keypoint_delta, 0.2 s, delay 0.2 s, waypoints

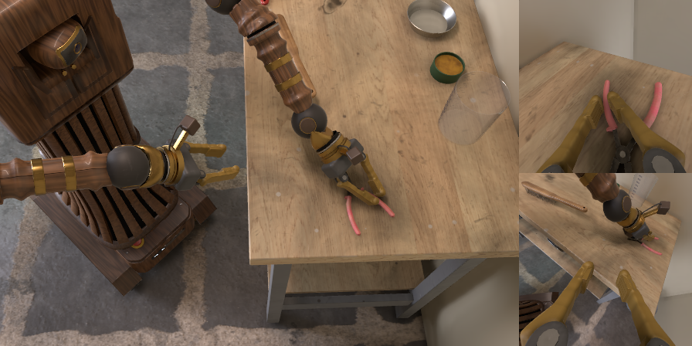R -60 837 466, 71 59 38, 49 -1 -87, 38. L 250 937 443, 67 48 -56, -64 0 -77, 8. Camera 954, 1 88 47, 100 -1 0

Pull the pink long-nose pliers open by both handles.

R502500500497502499497503499 L504503495505500505498500498
